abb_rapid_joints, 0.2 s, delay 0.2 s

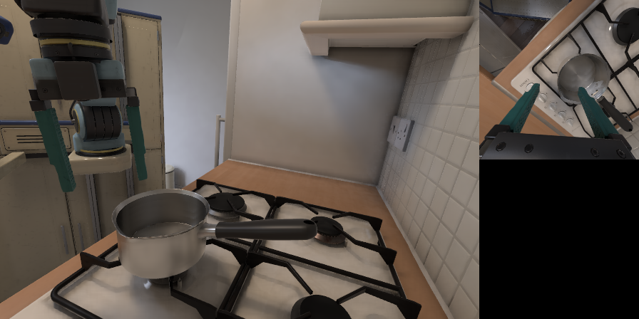R joints 70 22 -20 94 14 65 -3, 227 -649 180, 9 -1 -100, 100 -2 9, 73. Torso joints 669. Camera 266 -967 298, 41 86 -29, 91 -41 7
MoveAbsJ [69.8,21.7,-19.9,94.3,13.7,65.3,-3.1], vmax, fine, tool0;
g_MoveTo 73.3;
Set_torso [669.4];

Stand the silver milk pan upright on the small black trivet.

MoveAbsJ [69.9,20.7,-20.3,91.3,13.0,69.6,-2.5], vmax, fine, tool0;
g_MoveTo 80.0;
